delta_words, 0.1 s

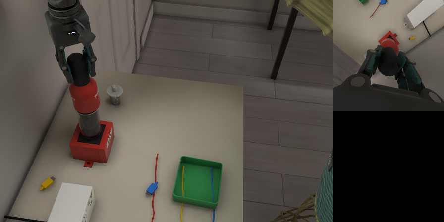R -194 571 648, 2 100 0, -90 1 -43, 41. Camera 1663, 2 74 67, 100 -2 0

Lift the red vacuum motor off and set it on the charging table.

R up 23 tipaway 0 close 10
